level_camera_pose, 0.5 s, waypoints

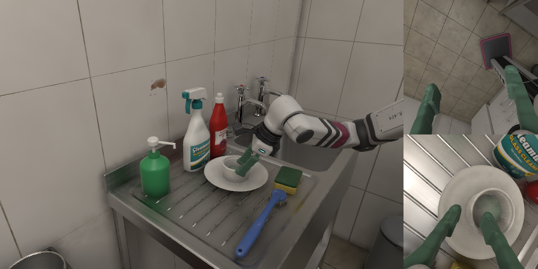R 123 426 673, -41 88 22, 21 -14 97, 32. L 331 127 -56, 0 100 0, -10 0 99, 100. Camera 499, 0 44 90, 100 -1 0
R531606418459588522521486597032 L583532236500600500490500599100

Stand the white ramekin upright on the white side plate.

R538587417459588522521486597072
